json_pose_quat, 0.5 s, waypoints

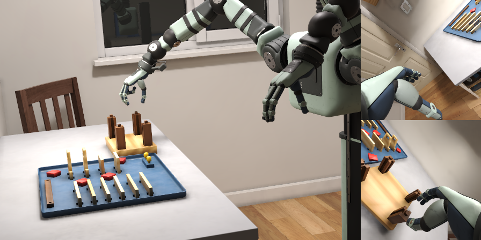R 457 -592 154, 1 0 -100, 99 -15 1, 44, tips 12 11 104, 20 67 106, 5 68 106, -8 34 55. L 437 351 266, 0 0 -100, -100 0 0, 81, tips 13 10 103, 18 -89 104, 3 -89 105, -11 -90 102. Base. Camera 1152 1436 554, -38 -90 -22, -91 41 -7
{"right": {"position": [0.457, -0.592, 0.154], "rotation": [0.004, 0.757, 0.654, 0.005], "gripper": 0.044, "thumb": [0.012, 0.011, 0.104], "index": [0.020, 0.067, 0.106], "middle": [0.005, 0.068, 0.106], "ring": [-0.008, 0.034, 0.055]}, "left": {"position": [0.437, 0.351, 0.266], "rotation": [0.001, 0.707, -0.707, -0.001], "gripper": 0.081, "thumb": [0.013, 0.010, 0.103], "index": [0.018, -0.089, 0.104], "middle": [0.003, -0.089, 0.105], "ring": [-0.011, -0.090, 0.102]}, "base": [0.000, 0.000, 0.000]}

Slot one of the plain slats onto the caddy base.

{"right": {"position": [0.455, -0.592, 0.155], "rotation": [0.004, 0.757, 0.654, 0.006]}, "left": {"position": [0.434, 0.351, 0.267], "rotation": [0.000, 0.707, -0.707, -0.001]}, "base": [0.038, 0.025, 0.027]}
